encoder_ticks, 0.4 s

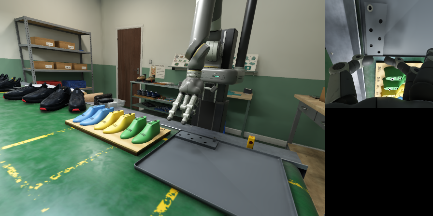R joints -12 28 0 140 -8 12 9, 406 73 112, 5 0 -100, 99 9 5, 26, tips 0 -26 158, 30 124 157, 0 24 160, -30 125 157. Torso joints 853. Base. Camera 1006 359 317, -78 -57 -26, -60 80 7
1910,2363,2052,3635,1963,2181,2147,26,0,-26,158,30,124,157,0,24,160,-30,125,157,853,0,0,2048

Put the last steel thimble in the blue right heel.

1713,2421,2025,3619,2024,2135,2283,26,0,-26,158,30,124,157,0,24,159,-30,125,157,853,0,0,2048
